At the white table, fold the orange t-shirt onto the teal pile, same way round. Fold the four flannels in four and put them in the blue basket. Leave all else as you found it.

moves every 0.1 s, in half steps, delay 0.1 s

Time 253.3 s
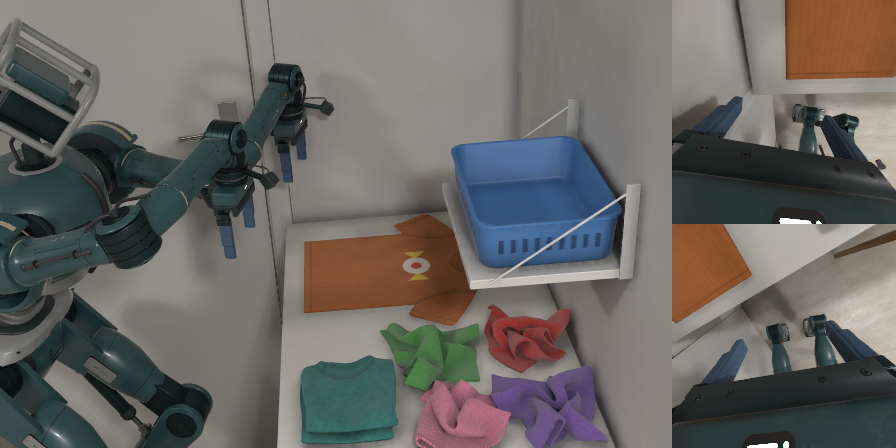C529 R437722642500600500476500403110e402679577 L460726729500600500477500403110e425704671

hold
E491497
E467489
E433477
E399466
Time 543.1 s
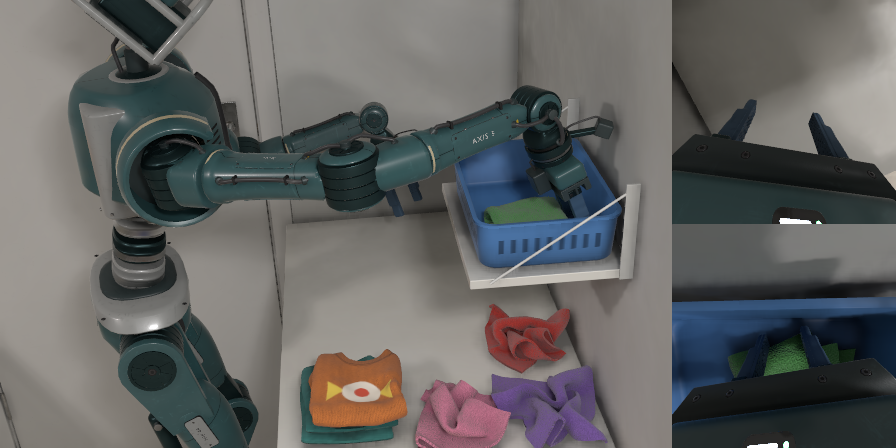C529 R582687574535593507522499402044e494642540 L523746711531593480445500416074e433713718

R500510500502500500497
R500510500502500500509
hold
hold
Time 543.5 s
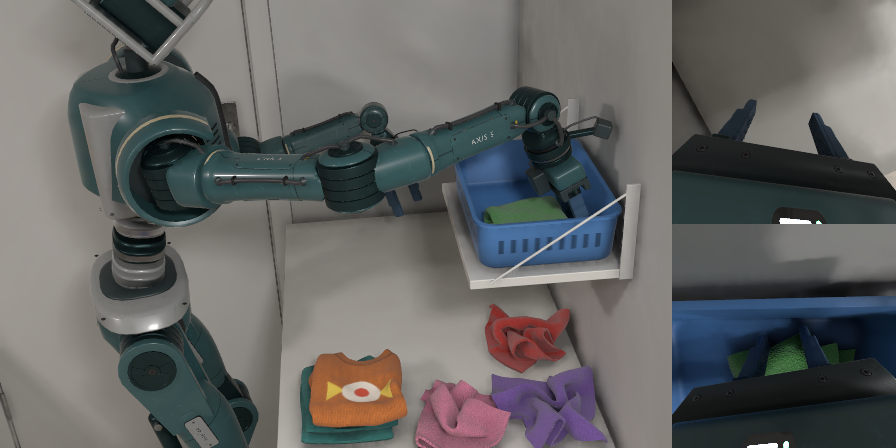C529 R582687574536593508522500402043e494643540 L523746711531593480445500416074e433713718

hold
hold
hold
R500510500500500502497
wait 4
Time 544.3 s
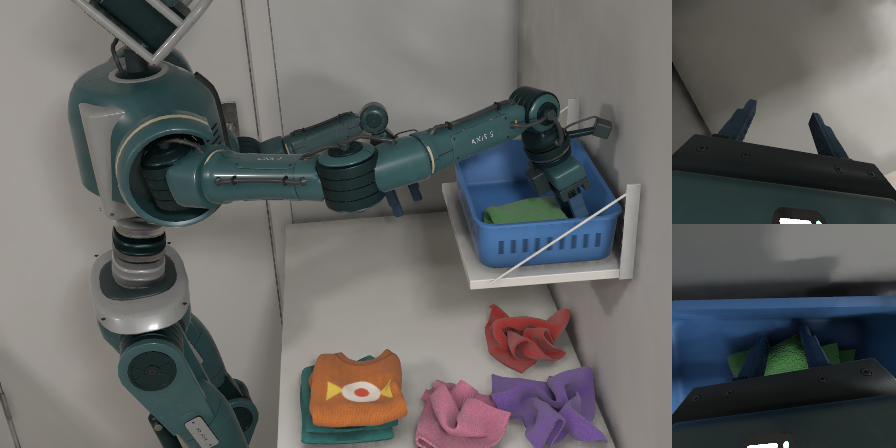C529 R582687574536593507522499402043e494643540 L523746711531593480445500416074e433713718

R500510500502502502497
hold
R500510502502500502497
hold
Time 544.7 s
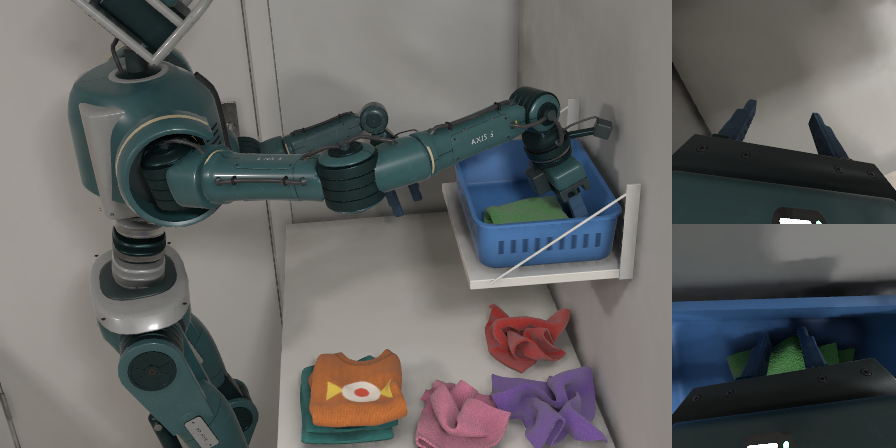C529 R582687574536593507521499402035e494643540 L523746711531593480445500416074e433713718

R500510502502500502497
hold
R500510502502500502497
hold
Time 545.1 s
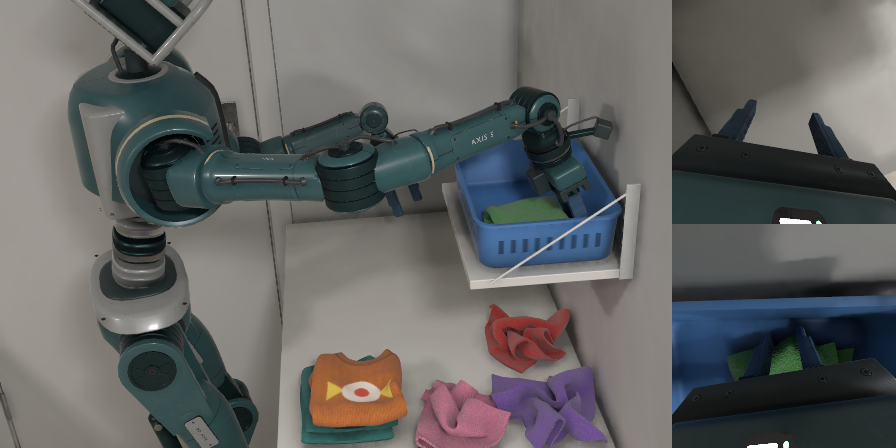C529 R582687574536593507521500402030e494643540 L523746711531593480445500416074e433713718

R500512502500500502497
hold
R500510502502500502497
hold
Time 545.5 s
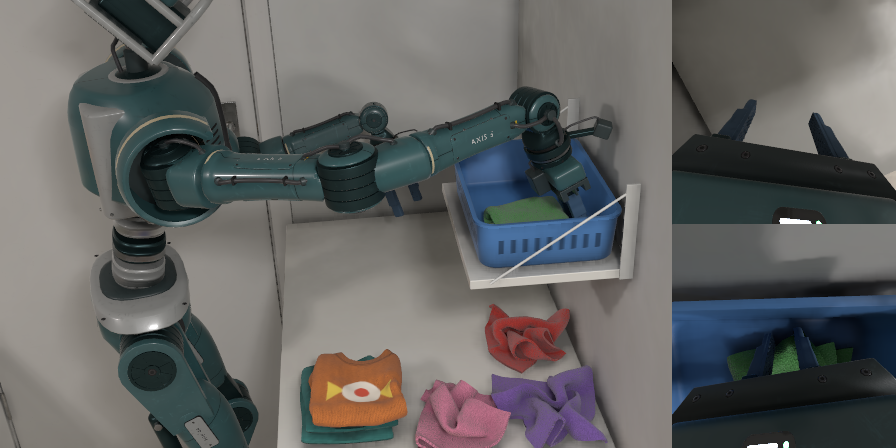C529 R582687574536593507521499402025e494643540 L523746711531593480445500416074e433713718

R500510502502500502497
hold
R500510504500500502497
hold
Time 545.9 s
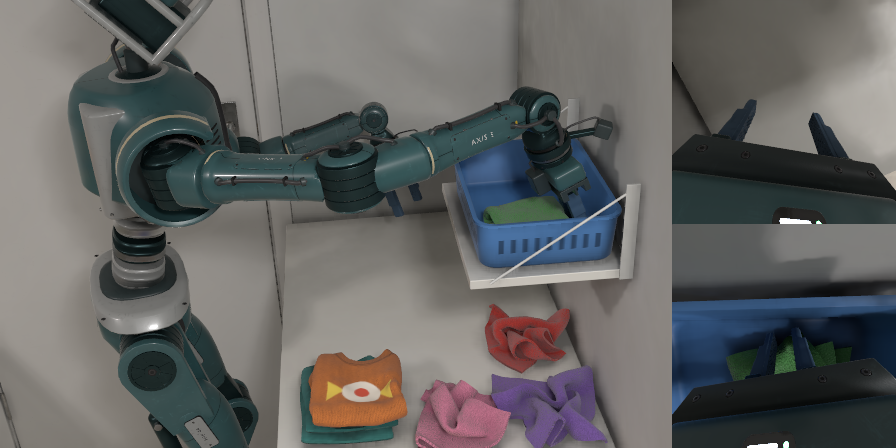C529 R582687574536593507521499402020e494643540 L523746711531593480445500416074e433713718

R500510502502498502497
hold
R500510502502500502497
hold
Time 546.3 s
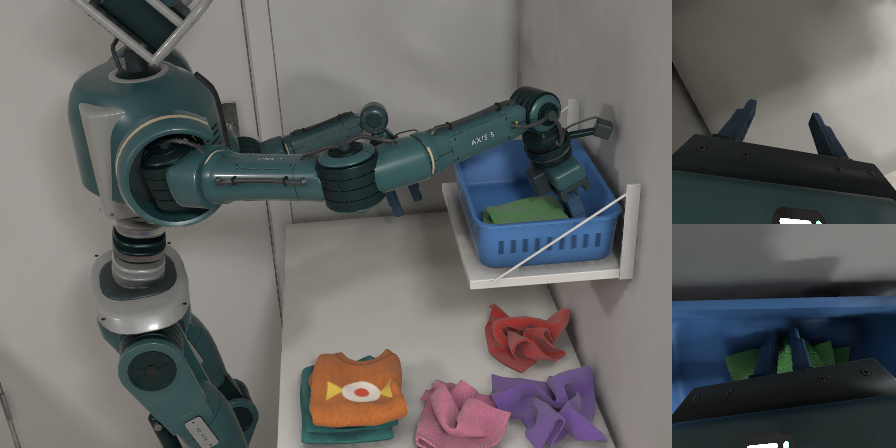C529 R582687574536593508522500402015e494643540 L523746711531593480445500416074e433713718

R500510502500500502497
hold
R500510502500500502497
hold
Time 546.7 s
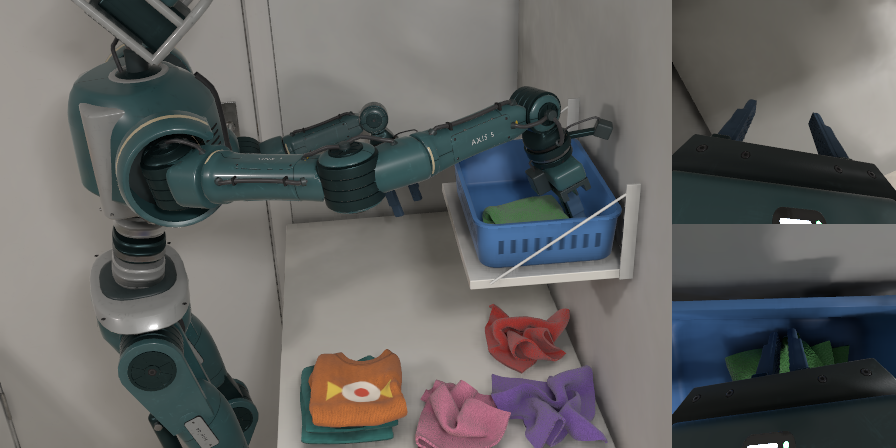C529 R582687574536593507521500402010e494643540 L523746711531593480445500416074e433713718

R500510502500500502497
hold
hold
hold
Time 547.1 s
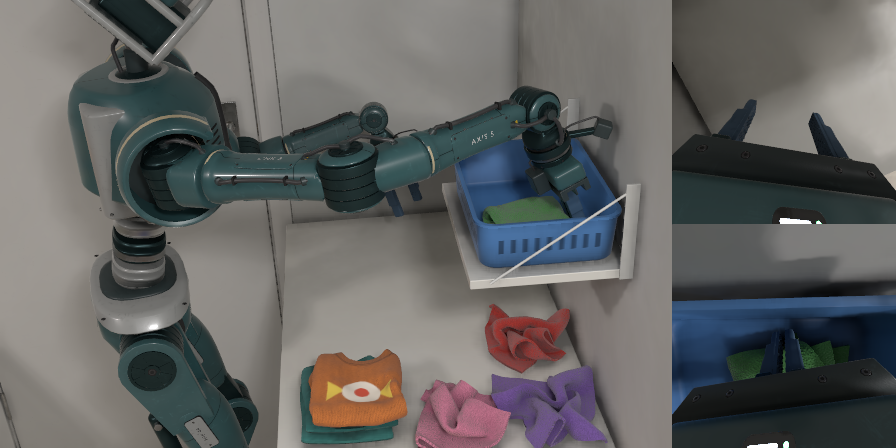C529 R582687574536593507521499402006e494643540 L523746711531593480445500416074e433713718

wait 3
R500506500502500502490
R500500500
R500492498
R498484496
R497482490500504500500
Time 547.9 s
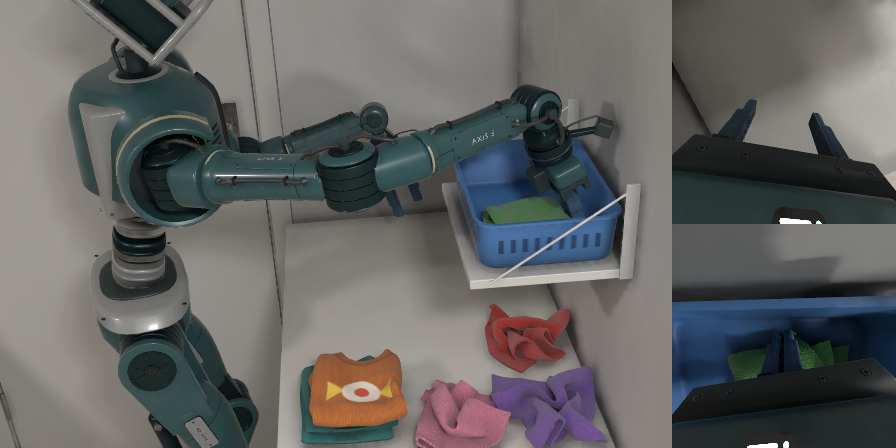C529 R582685574535593508521500402003e494642540 L524747711531593480445500416074e433713718

R495482484500508500500
R494488479500510500500
R494492477500510500500
R492494475500510500500
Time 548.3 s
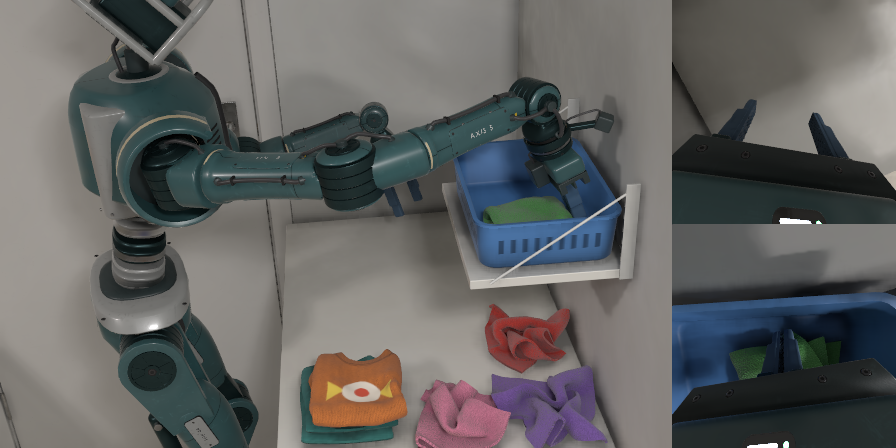C529 R580682570535593506515500401003e492641538 L524746711531593480445500416074e433713718

R492496475500510500500
R492500475500512500500
R492502475500514500500
R492506477500514500500
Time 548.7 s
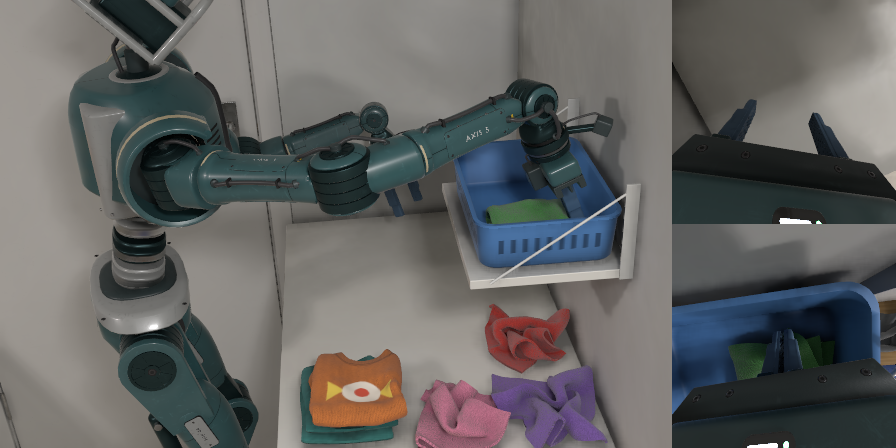C529 R579682565536593503508500400003e490641535 L524746711531593480445500416074e433713718

R494508477500512502500
R496510482500510502500
R497508488500506500500
R497504494
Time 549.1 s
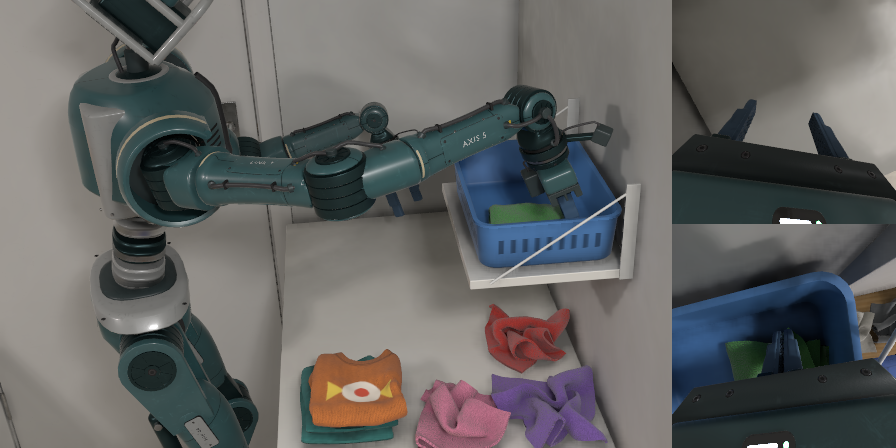C529 R578683561535594500500500400003e489642533 L524746711531593480445500416074e433713718

hold
hold
hold
R500498500500502500527
hold
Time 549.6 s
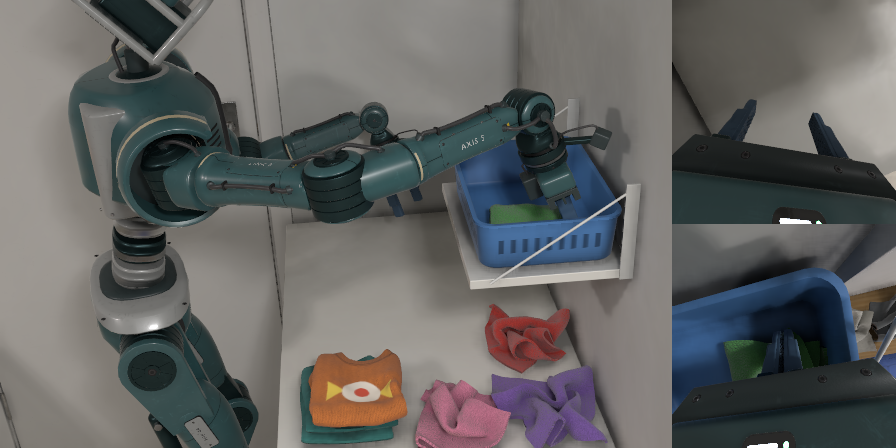C529 R577683561536593500500500400003e489642532 L524746711531593480445500416074e433713718

R500498500500502500500
hold
hold
hold
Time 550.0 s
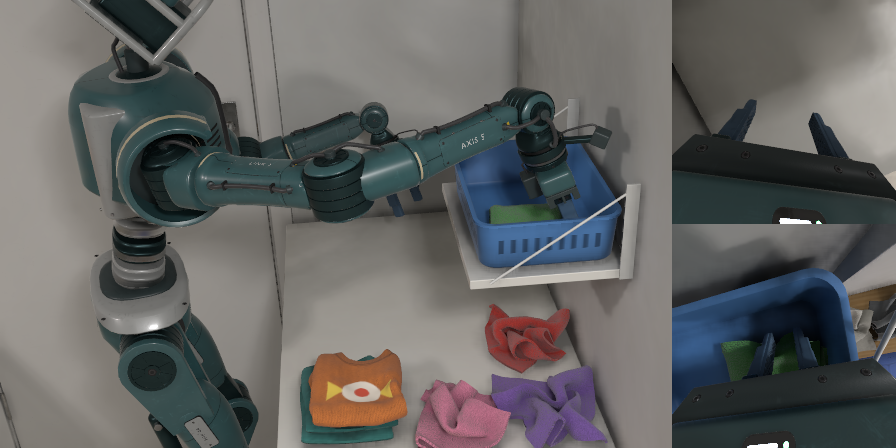C529 R577683561536593500498500400030e489642532 L524746711531593480445500416074e433713718

hold
R500486500
R500470502
R500450504
R497438508500498502500
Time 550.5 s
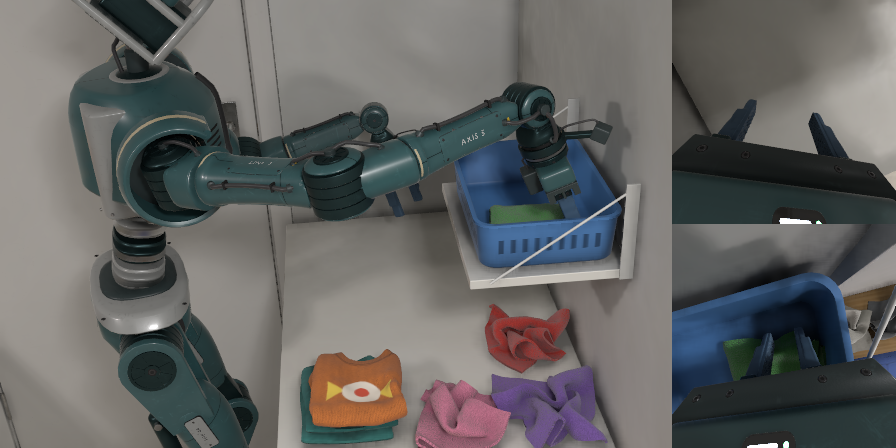C529 R577679561536593500498500400030e489640533 L524746711531593480445500416074e433713718

R493432511500498504500e508464523
R485432515499500508500e506462525
R476436518499500510500e504466522
R470440521499500510500e500470518
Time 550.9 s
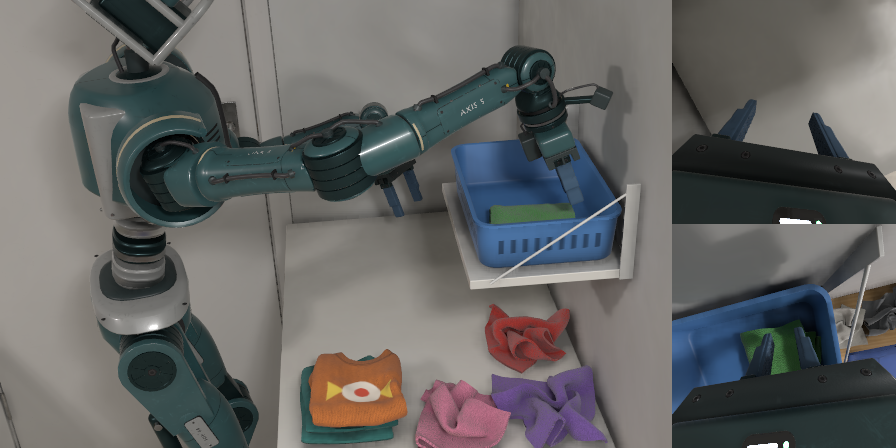C529 R575665563532595500499500400030e490633538 L524746711531593480445500416074e433713718

R464446525499500508500
R462450525499500508500
R468460521499500508500
R474472518
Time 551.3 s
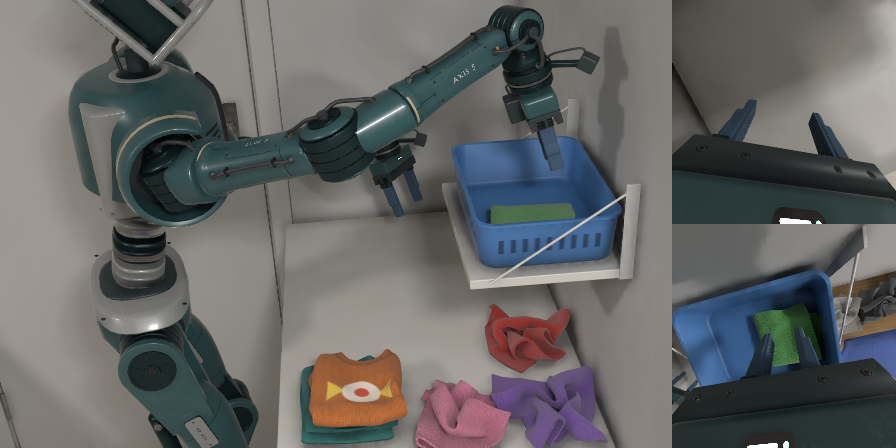C529 R567653569526597499499500400030e490628540 L524746711531593480445500416074e433713718

R487486509
R496496504502500502500
R500500500
hold
